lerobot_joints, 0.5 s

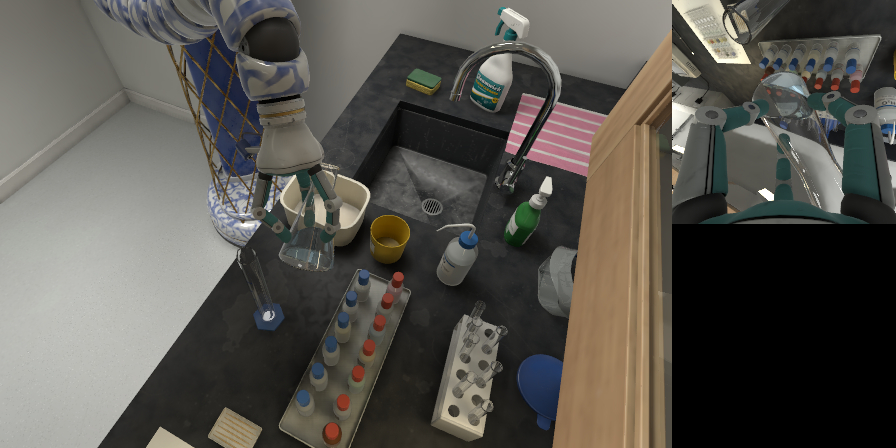R joints 14 27 -22 11 -24 -32 -78, 1021 -7 1209, 54 -4 -84, -9 99 -10, 54, tips 0 -27 144, 34 18 146, -34 19 146. Torso joints 660. Camera 1324 -68 1656, -54 20 -82, 33 94 1
{"j1.pos": 13.9, "j2.pos": 26.5, "j3.pos": -21.8, "j4.pos": 11.0, "j5.pos": -23.7, "j6.pos": -32.0, "j7.pos": -78.5, "grip.pos": 38, "thumb_x.pos": 0.0, "thumb_y.pos": -27.5, "thumb_z.pos": 144.1, "index_x.pos": 33.9, "index_y.pos": 18.5, "index_z.pos": 146.1, "middle_x.pos": -33.8, "middle_y.pos": 18.5, "middle_z.pos": 145.9, "t1.pos": 659.6}

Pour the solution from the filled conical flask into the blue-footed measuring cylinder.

{"j1.pos": 16.7, "j2.pos": 31.1, "j3.pos": -19.9, "j4.pos": 4.7, "j5.pos": -17.7, "j6.pos": -26.7, "j7.pos": -98.2, "grip.pos": 27, "thumb_x.pos": 0.0, "thumb_y.pos": -8.0, "thumb_z.pos": 136.2, "index_x.pos": -10.5, "index_y.pos": 0.1, "index_z.pos": 121.1, "middle_x.pos": 11.2, "middle_y.pos": 0.5, "middle_z.pos": 120.9, "t1.pos": 660.3}
